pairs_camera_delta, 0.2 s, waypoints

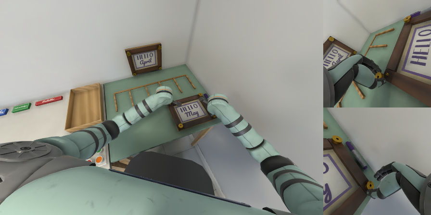R 314 31 627, 2 54 84, 87 -43 25, 36, tips 13 15 105, 18 63 105, 4 64 105. L 44 -38 687, 2 54 84, -18 83 -53, 17, tips 13 -25 104, 17 -53 104, 3 -55 105. Base. Head 12 53. Camera 615, -2 -54 -84

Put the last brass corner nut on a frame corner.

R: position x=+0 y=+0 z=+0 grip=-1 thumb thumb_x=+0 thumb_y=+0 thumb_z=+0 index index_x=+0 index_y=-1 index_z=+0 middle middle_x=+0 middle_y=+0 middle_z=+0 | L: position x=-1 y=+0 z=+0 rotation rx=+0.0 ry=-0.1 rz=+0.0 grip=-15 thumb thumb_x=+1 thumb_y=-9 thumb_z=-2 index index_x=+0 index_y=+4 index_z=-1 middle middle_x=+0 middle_y=+5 middle_z=-2 | base forward=+0 left=+0 turn_left=+0.0
